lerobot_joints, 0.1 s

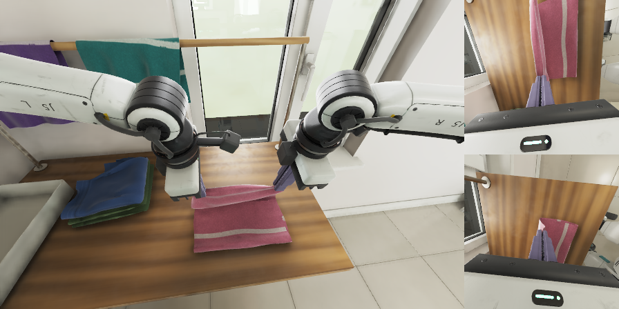R joints 101 42 -93 120 -92 81 -19, 431 -120 115, 23 10 -97, -96 -11 -24, 3. L joints 116 30 -108 120 -86 72 6, 412 78 114, 24 -4 -97, -96 -13 -24, 2. Torso joints 272. Base. Head 0 42. Camera 153 0 467, 74 0 -67, 0 -100 0
{"right_j1.pos": 101.4, "right_j2.pos": 42.3, "right_j3.pos": -93.0, "right_j4.pos": 120.1, "right_j5.pos": -92.2, "right_j6.pos": 81.2, "right_j7.pos": -18.5, "right_grip.pos": 2, "left_j1.pos": 116.3, "left_j2.pos": 29.5, "left_j3.pos": -107.9, "left_j4.pos": 120.1, "left_j5.pos": -86.4, "left_j6.pos": 72.3, "left_j7.pos": 5.7, "left_grip.pos": 2, "t1.pos": 271.5, "forward.pos": 0.0, "left.pos": 0.0, "turn_left.pos": 0.0, "pan.pos": 0.0, "tilt.pos": 42.0}

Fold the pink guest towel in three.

{"right_j1.pos": 101.2, "right_j2.pos": 44.4, "right_j3.pos": -95.2, "right_j4.pos": 127.5, "right_j5.pos": -97.1, "right_j6.pos": 79.6, "right_j7.pos": -12.9, "right_grip.pos": 0, "left_j1.pos": 116.5, "left_j2.pos": 28.2, "left_j3.pos": -109.2, "left_j4.pos": 126.2, "left_j5.pos": -91.5, "left_j6.pos": 71.4, "left_j7.pos": 13.9, "left_grip.pos": 0, "t1.pos": 271.7, "forward.pos": 0.0, "left.pos": 0.1, "turn_left.pos": 0.0, "pan.pos": -0.1, "tilt.pos": 42.0}
